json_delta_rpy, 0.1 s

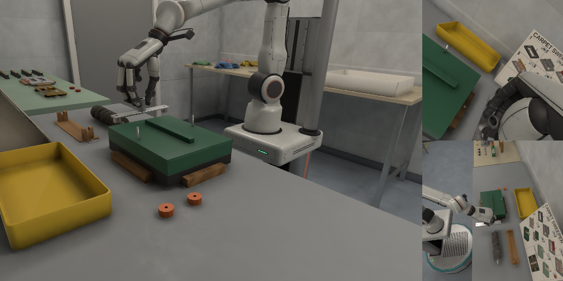R 560 -113 935, 1 0 -100, 100 0 1, 16, tips 21 47 176, 34 84 178, 8 85 177, -14 59 81, -31 59 73. Camera 1016 686 1145, -65 -67 -35, -73 68 4

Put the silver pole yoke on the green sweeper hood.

{"arm": {"position": {"x": 0.8, "y": 1.0, "z": 1.0}, "grip": 0.01}}
